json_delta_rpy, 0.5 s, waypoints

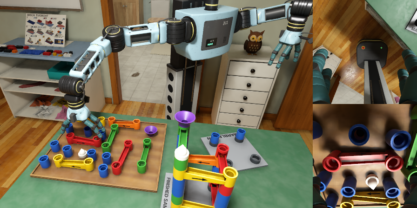R 138 -736 72, 0 1 -100, 66 75 0, 112, tips 19 -82 121, 19 82 121, -19 82 121, -19 -82 121. L 423 101 305, 0 0 -100, 0 -100 0, 112, tips 19 66 131, 19 -66 131, -19 -66 131, -19 66 131. Base. Camera 867 -847 661, -70 45 -55, 54 84 1

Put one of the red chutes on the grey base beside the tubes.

{"right": {"position": {"x": -0.5, "y": -4.4, "z": -6.0}, "rotation": {"roll": -0.3, "pitch": 0.0, "yaw": -0.1}, "thumb": {"thumb_x": 0.0, "thumb_y": -0.6, "thumb_z": 0.6}, "index": {"index_x": 0.0, "index_y": 0.2, "index_z": -0.1}, "middle": {"middle_x": 0.0, "middle_y": 0.1, "middle_z": -0.1}, "ring": {"ring_x": 0.0, "ring_y": -0.1, "ring_z": -0.1}}, "left": {"position": {"x": -0.2, "y": 0.6, "z": 0.0}, "rotation": {"roll": -0.1, "pitch": 0.0, "yaw": 0.0}}}
